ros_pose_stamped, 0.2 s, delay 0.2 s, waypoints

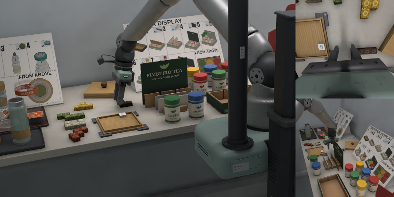R 515 361 45, 0 22 -97, 100 1 1, 40. Camera -1214 718 692, 90 -25 -35, -28 -96 -6
pose: {position: {x: 0.5154, y: 0.3610, z: 0.0454}, orientation: {x: -0.699, y: -0.707, z: -0.081, w: 0.078}}
gripper: {position: 0.0400}

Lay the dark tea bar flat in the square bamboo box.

pose: {position: {x: 0.5391, y: 0.3273, z: 0.0423}, orientation: {x: -0.706, y: -0.708, z: -0.018, w: 0.016}}
